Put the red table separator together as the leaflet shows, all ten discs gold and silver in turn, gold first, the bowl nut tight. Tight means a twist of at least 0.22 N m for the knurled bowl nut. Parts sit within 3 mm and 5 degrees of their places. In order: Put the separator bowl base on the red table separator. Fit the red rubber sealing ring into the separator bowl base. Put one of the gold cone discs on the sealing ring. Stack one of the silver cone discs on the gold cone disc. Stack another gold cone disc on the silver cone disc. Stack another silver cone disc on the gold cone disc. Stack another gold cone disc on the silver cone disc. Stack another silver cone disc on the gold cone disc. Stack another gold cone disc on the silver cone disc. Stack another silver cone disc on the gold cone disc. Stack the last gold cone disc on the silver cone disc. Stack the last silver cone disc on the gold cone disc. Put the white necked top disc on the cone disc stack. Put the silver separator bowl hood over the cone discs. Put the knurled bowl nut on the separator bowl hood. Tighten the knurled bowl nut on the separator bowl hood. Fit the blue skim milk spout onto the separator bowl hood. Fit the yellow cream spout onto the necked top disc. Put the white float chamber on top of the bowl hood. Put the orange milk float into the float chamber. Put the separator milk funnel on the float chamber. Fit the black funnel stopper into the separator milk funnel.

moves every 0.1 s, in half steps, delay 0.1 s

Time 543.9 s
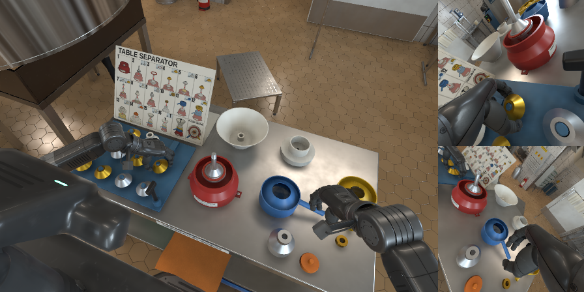C553 R565655312500600501488499599026t515526624i524567625m507567625r490541566l479540559e582611212 L448697378500600499407500462054t515487624i523419626m506418625r490460566l479461559e358658334

Lt500501500i500499500m500499500
Lt500507500i500493500m500493500
Lt500507500
hold
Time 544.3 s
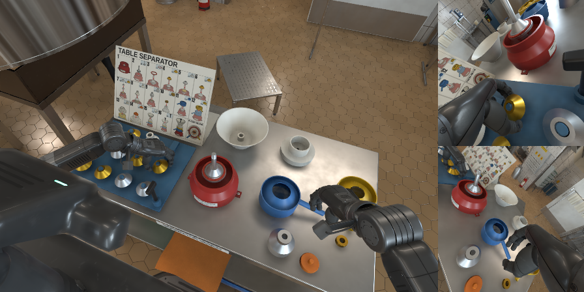C553 R565655312500600501488499599026t515526624i524567625m507567625r490541566l479540559e582611212 L448697378500600499407500462059t515490624i523416626m506416625r490460566l479461560e358658334

hold
hold
L499478498
L499456498
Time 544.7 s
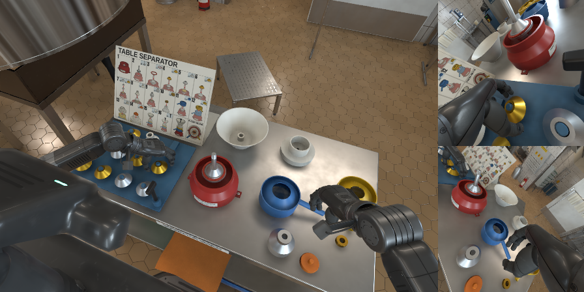C553 R565655312500600501488499599026t515526624i524567625m507567625r490541566l479540559e582611212 L448697378500600499407500462068t515495624i523412626m506412625r490460566l479461560e358658334

L498450501
L500458500
L500474500
L498490501
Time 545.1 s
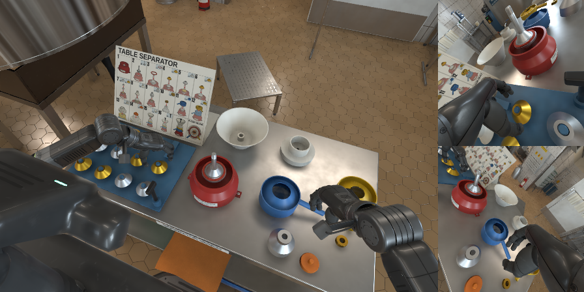C553 R565655312500600501488499599026t515526624i524567625m507567625r490541566l479540559e582611212 L448688378500600500407500462068t515495624i523412626m506412625r490460566l479461560e357656336

hold
hold
L500512500
L500524500
L500534500
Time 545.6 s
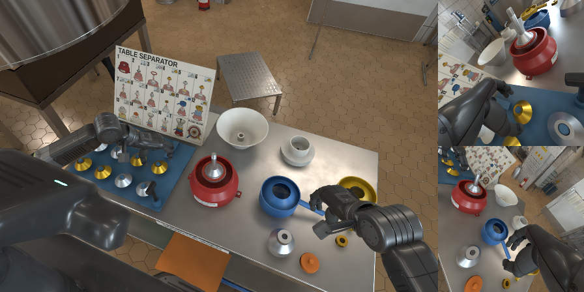C553 R565655312500600501488499599026t515526624i524567625m507567625r490541566l479540559e582611212 L448688378500600500407500462068t515495624i523412626m506412625r490460566l479461560e357655336

L498536501502500499500
L499532498
L499524498
L500514500
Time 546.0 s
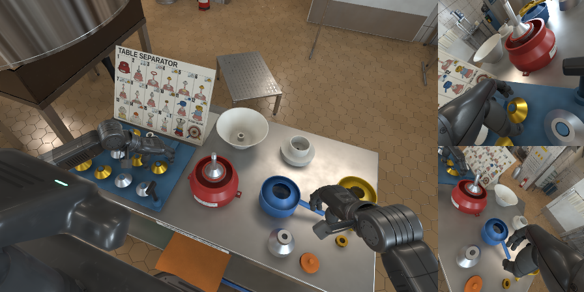C553 R565655312500600501488499599026t515526624i524567625m507567625r490541566l479540559e582611212 L448695378500600500407500462068t515495624i523412626m506412625r490460566l479461560e357658334

hold
hold
hold
Lt500494500i500504500m500505500
L498498501
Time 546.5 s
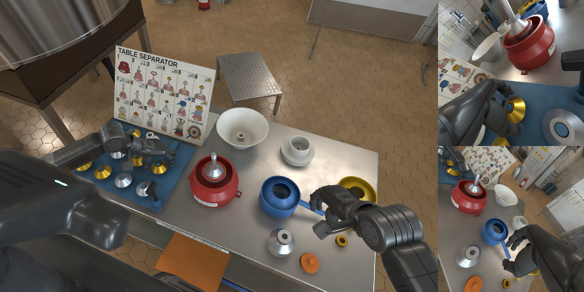C553 R565655312500600501488499599026t515526624i524567625m507567625r490541566l479540559e582611212 L448697378500600500407500462068t515494624i523412626m506412625r490460566l479461560e357658333

Lt500495500m500505500
L498498501t500497500i500504500m500503500
Li500501500m500501500
Lt500498500m500501500r500500498l500500498
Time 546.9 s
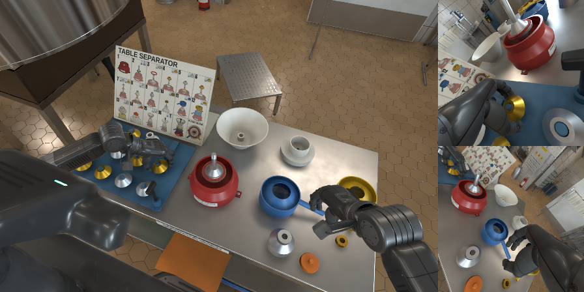C553 R565655312500600501488499599026t515526624i524567625m507567625r490541566l479540559e582611212 L448697378500600500407500462056t515489624i523417626m506418625r490460566l479461560e357658334

Lt500499500i501500500r500500501l501500500
Lt500498500i500502500m500502500r500500499l500500499
Lt499500500m500501500r500500501l500500501
Lt500501500
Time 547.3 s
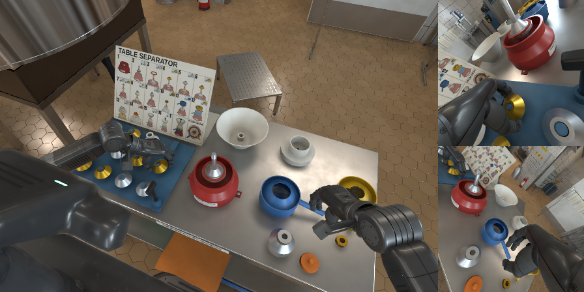C553 R565655312500600501488499599026t515526624i524567625m507567625r490541566l479540559e582611212 L448697378500600500407500462054t515487624i524418626m506419625r490460565l479461559e357658334

Lt500501500
hold
hold
Lt500505500i500494500m500494500
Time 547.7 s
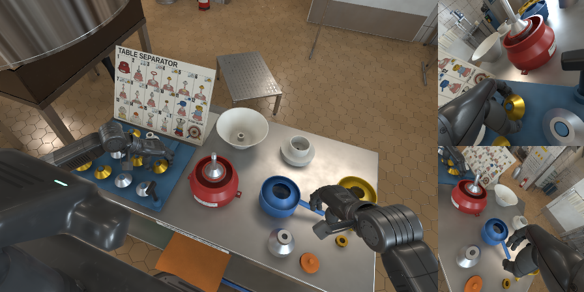C553 R565655312500600501488499599026t515526624i524567625m507567625r490541566l479540559e582611212 L448697378500600500407500462054t515488624i523419626m506419625r490460566l478461560e357658334

Lt500507500i500493500m500492500
hold
hold
hold
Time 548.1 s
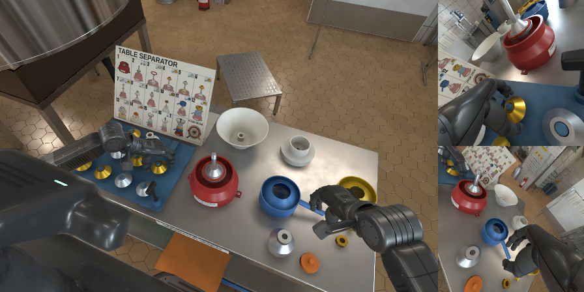C553 R565655312500600501488499599026t515526624i524567625m507567625r490541566l479540559e582611212 L448697378500600500407500462068t515495624i523412626m506411625r490460566l478461560e357658334

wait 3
L498478501
L500456500
L500450500
L500458500
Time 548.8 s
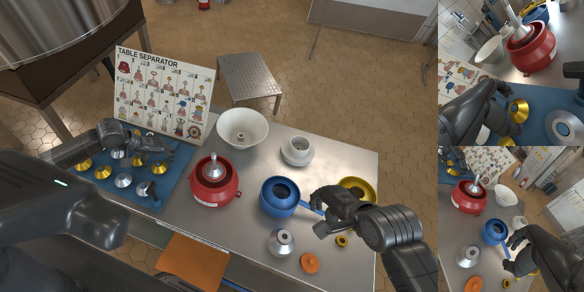C553 R565655312500600501488499599026t515526624i524567625m507567625r490541566l479540559e582611212 L448691378500600500407500462068t515495624i523412626m506411625r490460566l478461560e357657335

L498474501
hold
hold
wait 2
L500512500
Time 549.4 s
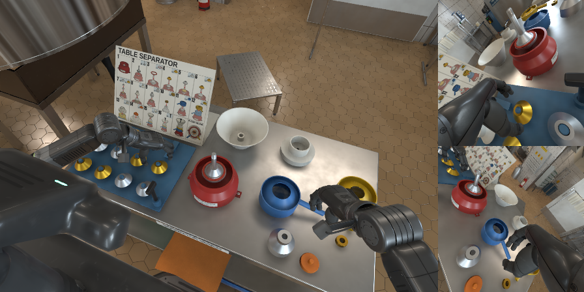C553 R565655312500600501488499599026t515526624i524567625m507567625r490541566l479540559e582611212 L448687378500600500407500462068t515495624i523412626m506411625r490460566l478461560e357655336

L500526500
L499534498500502500500
L500534500
L500532500
